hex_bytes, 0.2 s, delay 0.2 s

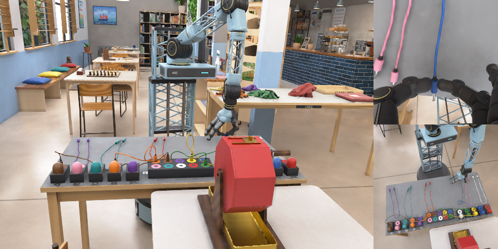R 246 579 1627, -6 99 16, -97 -2 -23, 8, tips 0 -19 158, 30 104 172, 0 12 160, -30 102 172. Base. Camera 614, 1 31 95, 100 -4 0

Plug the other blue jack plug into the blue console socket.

88B88571C791883850FFF8008137EE8007E680C8007EB7EE8007DC816800800800
